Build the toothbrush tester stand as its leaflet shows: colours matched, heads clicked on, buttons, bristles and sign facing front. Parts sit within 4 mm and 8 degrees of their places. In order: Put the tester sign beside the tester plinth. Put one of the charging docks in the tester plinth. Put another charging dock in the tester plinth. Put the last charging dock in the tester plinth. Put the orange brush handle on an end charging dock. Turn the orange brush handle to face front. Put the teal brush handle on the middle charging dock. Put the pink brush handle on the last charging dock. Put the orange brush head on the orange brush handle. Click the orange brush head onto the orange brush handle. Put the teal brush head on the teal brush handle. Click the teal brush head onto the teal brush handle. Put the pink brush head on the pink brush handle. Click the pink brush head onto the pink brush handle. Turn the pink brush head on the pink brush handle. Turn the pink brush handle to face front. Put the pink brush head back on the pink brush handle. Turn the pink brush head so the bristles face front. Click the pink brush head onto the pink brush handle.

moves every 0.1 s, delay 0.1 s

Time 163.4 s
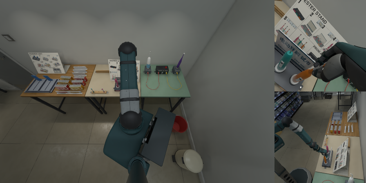C557 R477701430499600500495500600004t516532624i523552624m507552626e485571358 E436557

R498500501500493495500
R498501501500493495500
R498501501501493495500t499510497i499497499m499493496
R498500501501493495500
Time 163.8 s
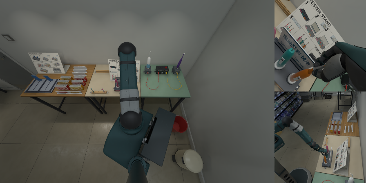C557 R477701430506600501485500599004t516533624i523552624m507552626e485572358 E436557

R499500501501493495500m499492496
R499501501501495496500
hold
Rt499511497i499496499
